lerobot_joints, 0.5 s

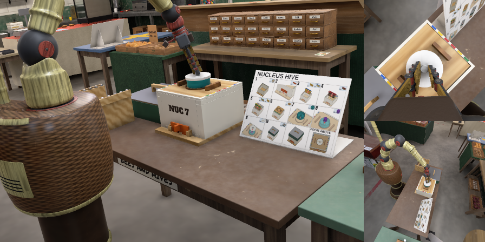R joints 12 29 24 83 -24 33 64, 697 -204 284, 16 -26 -95, -84 -54 0, 22. Torso joints 310. Base. Camera -771 -1105 676, 77 53 -35, 53 -84 -12
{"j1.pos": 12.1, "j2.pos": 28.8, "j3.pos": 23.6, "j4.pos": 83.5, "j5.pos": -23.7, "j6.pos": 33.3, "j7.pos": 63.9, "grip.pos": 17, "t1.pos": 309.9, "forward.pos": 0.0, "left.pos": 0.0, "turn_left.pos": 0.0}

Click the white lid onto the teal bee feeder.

{"j1.pos": 12.0, "j2.pos": 28.7, "j3.pos": 23.6, "j4.pos": 83.6, "j5.pos": -23.7, "j6.pos": 33.3, "j7.pos": 64.0, "grip.pos": 7, "t1.pos": 310.1, "forward.pos": -0.2, "left.pos": 0.0, "turn_left.pos": 0.0}
